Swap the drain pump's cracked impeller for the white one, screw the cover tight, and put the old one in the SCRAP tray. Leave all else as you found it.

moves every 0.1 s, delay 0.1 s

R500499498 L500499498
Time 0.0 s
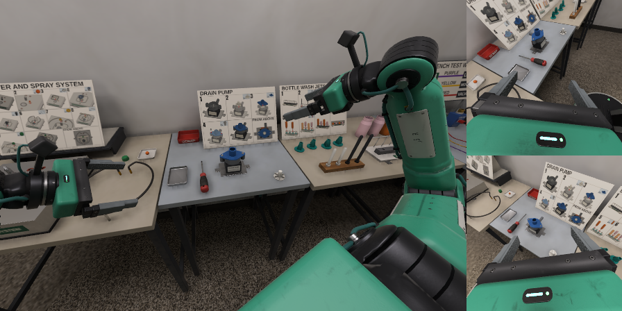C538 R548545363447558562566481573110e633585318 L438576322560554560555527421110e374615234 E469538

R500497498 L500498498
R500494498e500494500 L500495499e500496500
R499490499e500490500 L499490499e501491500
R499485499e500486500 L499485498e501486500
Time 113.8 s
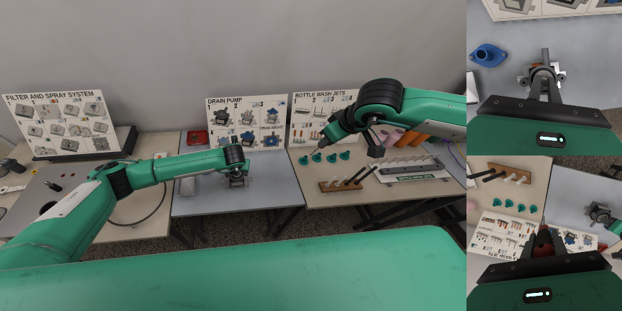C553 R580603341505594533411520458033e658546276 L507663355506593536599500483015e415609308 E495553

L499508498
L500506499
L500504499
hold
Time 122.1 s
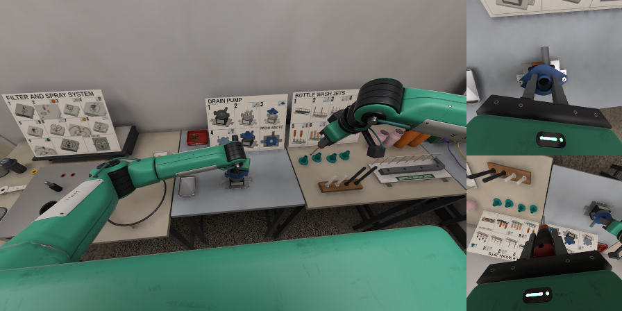C553 R580603341505594533411520458033e658546276 L507664355505595531599500483030e416607309 E495553

L499494499
L499493499
L499493499
L499491499
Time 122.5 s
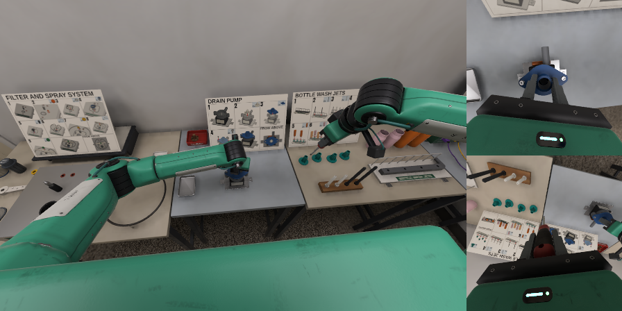C553 R580603341505594533411520458033e658546276 L507663354505595531599501483030e416607309 E495553

L499490499
L499491499
hold
hold
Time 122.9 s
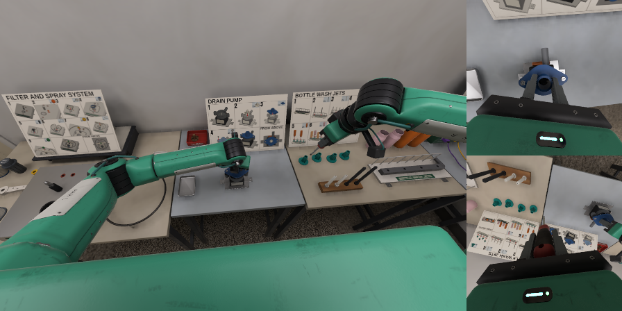C553 R580603341505594534411520458033e658546276 L507660355505595531599500483030e416606310 E495553

hold
hold
L499501498
L498502498500499499500
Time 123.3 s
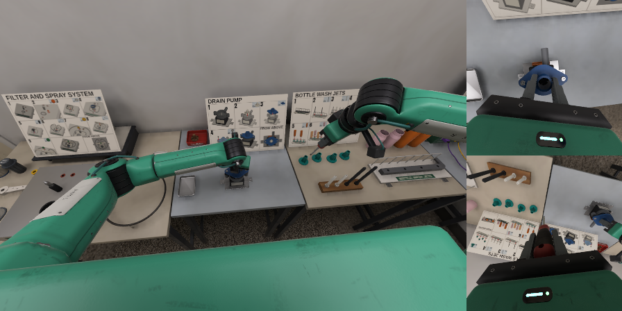C553 R580603341505594533411519458033e658546276 L507661355505595531599500483030e416606309 E495553

L498502499
L499502499
L500502499
L499502499
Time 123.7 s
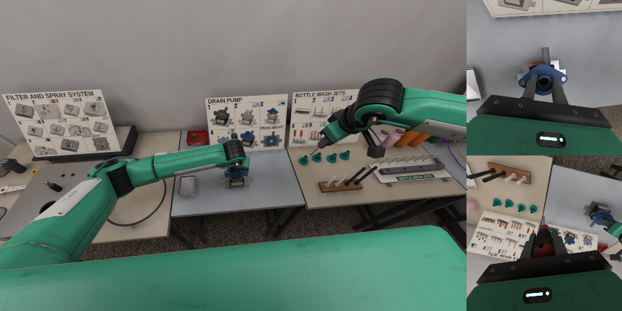C553 R580603341505594533411520458033e658546276 L507662355506595531599499484030e416607309 E495553

L499502499
L499502499
L499502499
L499502498
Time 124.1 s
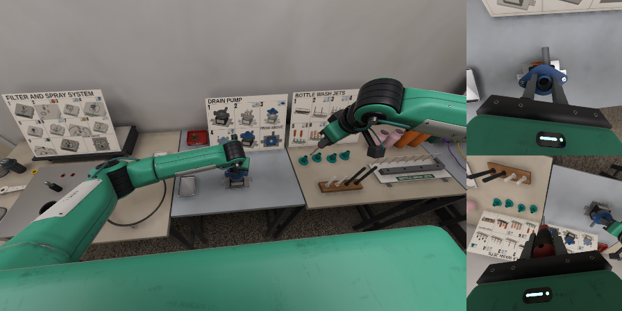C553 R580603341505594533411520458033e658546276 L507663355506595531599499484030e416607308 E495553

L499501498
L499500499
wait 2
L499500499500500500516
hold
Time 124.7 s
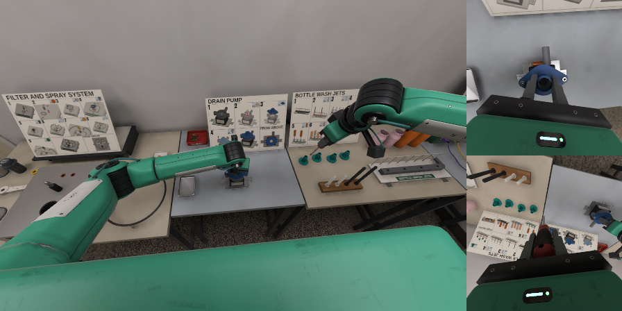C553 R580603341505594533411520458033e658546276 L507664355506595531599500484030e416608308 E495553

hold
hold
hold
hold
L499495499
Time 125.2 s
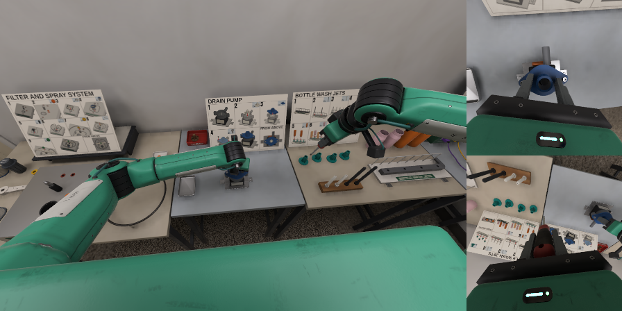C553 R580603341505594533411520458033e658546276 L507664355505595531599500484046e416608308 E495553

L499488499
R492500500499498499500 L497479498501502499509
R480503502497495498500 L493472495502505497500
R465506505495492498500 L486473492503509495500
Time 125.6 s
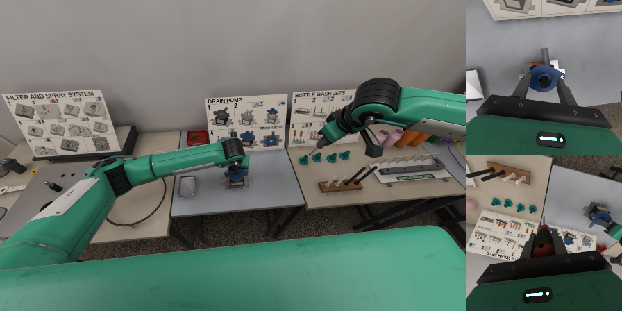C553 R578603341505595532412520456033e657546278 L506658354507595532598499481055e414606309 E495553

R454509508493491499500 L479481488506513492500
R449511508492491499500 L475487485508516490500
R448510508492491499500e461492551 L473488483509517490500e448492475
R450510508492491500500e459493547 L475488482510516490500e449490472
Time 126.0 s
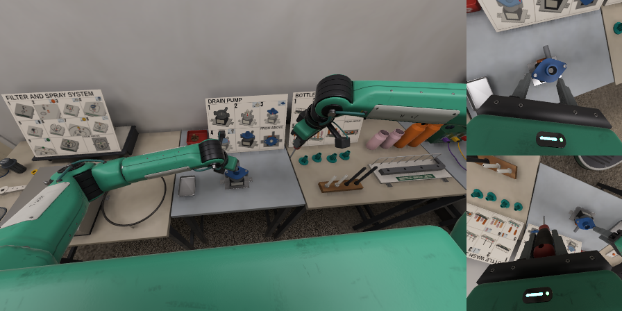C553 R559608345504598522420516443033e645542298 L498650349526589537591490461055e397603303 E495553

R451510508493491500500 L476488482511516490500
R451510508493491500500 L475488482512516491500
R450510508492491501500 L475487483513515491500
R453513508493491501500 L475487483513515491500
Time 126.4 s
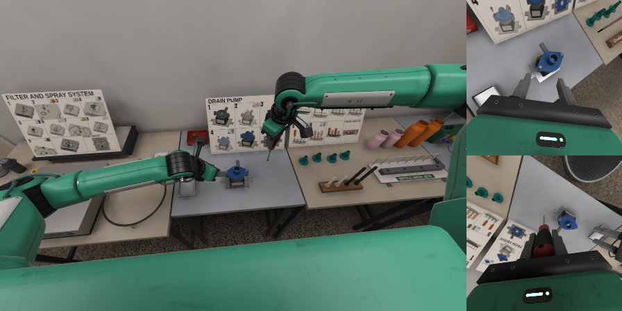C553 R537613349502599510428508431033e627541317 L487644342547577543577488438055e376598289 E495553

R458517507494491501500e458510526 L474487483513514491500
R468522505495491501500e467510519 L474487482514513491500
R480526502497491501500e479516512 L475487482515513491500
R491524500499492501500e487516507 L480488485513511492500
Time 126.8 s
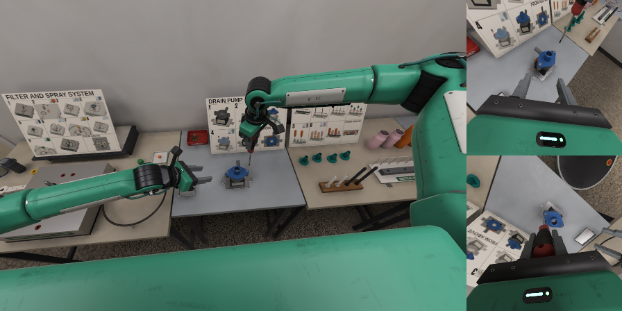C553 R521622352500600500439500421033e610545329 L476639334566560546561494421055e360591271 E495553

R498516500500495500500 L488492490509507495500
R501508500501497500500 L495496495505503497500
L499498498
hold
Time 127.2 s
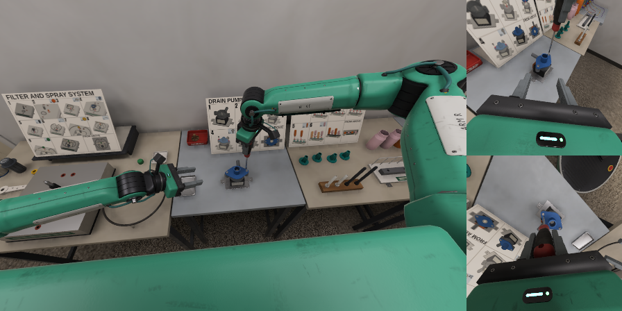C553 R519629353500600500444500417033e606549331 L470636331574550546553500415055e352584262 E495553

hold
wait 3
R503499499 L502500498
L503500498
R502499499
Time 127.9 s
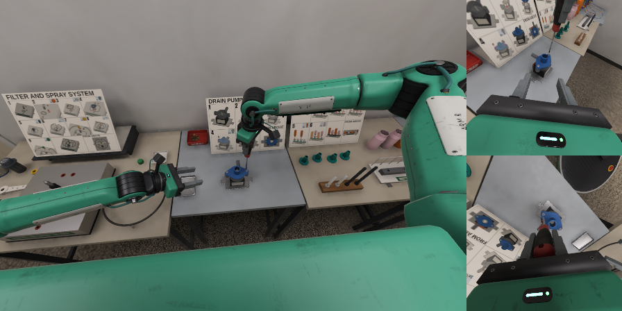C553 R519629352500600500444500417033e607549331 L470636331574550546553500415055e352584261 E495553

hold
hold
hold
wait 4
R501499499500502500500
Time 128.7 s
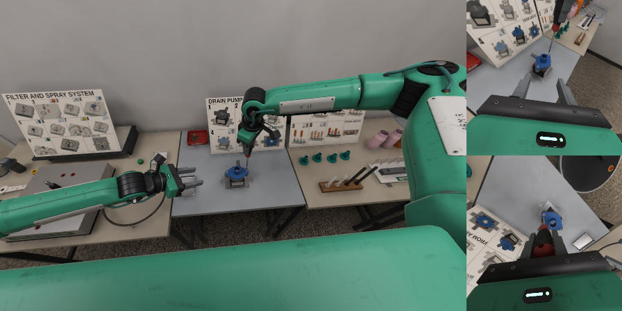C553 R519629353500600500444500417033e607549331 L471636331574550546553500415055e352585261 E495553

R501501499499512500500
R502504499499522500500
R502505499500526500500
R501504500501525501500
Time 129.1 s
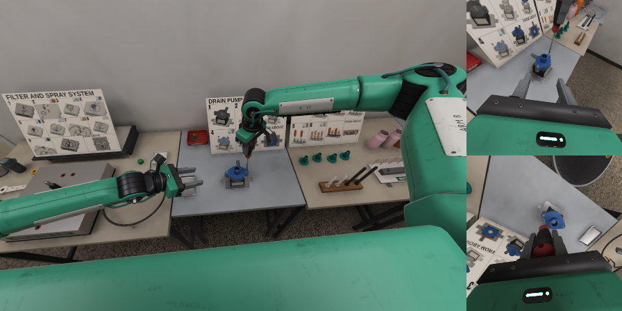C553 R520630353500600500427500432033e607550331 L471636331574550546553500415055e352585261 E495553

R501505500500516501500
R501505499500506500500
R501503499500507500500
R501501499500516500500
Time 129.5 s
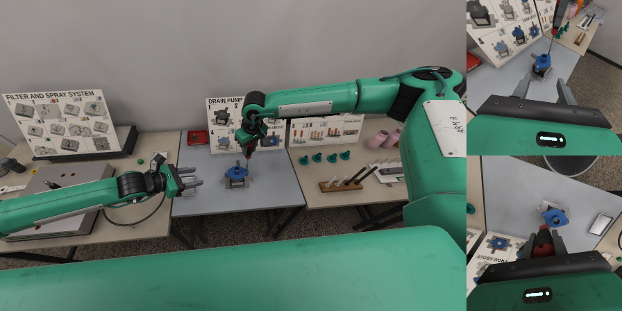C553 R520632353500600500414500449033e607552331 L470636331574550546553500415055e352585261 E495553

R502501499500532500500
R503501499500547501500e499501500
R503501499500553501500
R503501499500554500500
